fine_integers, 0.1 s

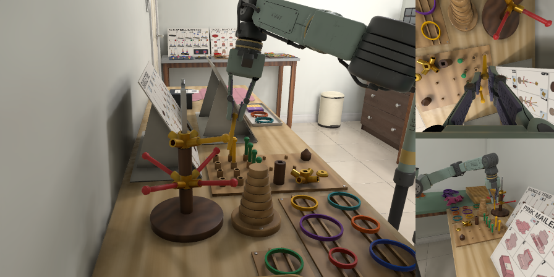R 570 -372 179, 22 0 -97, 73 -66 17, 14. Base. Camera 1105 224 399, -57 -75 -34, -80 60 0
56984,-37168,17860,27586,12487,3104,1422,0,0,0

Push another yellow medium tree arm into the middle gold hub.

57809,-36702,18891,27802,11507,5562,45,0,-1,0
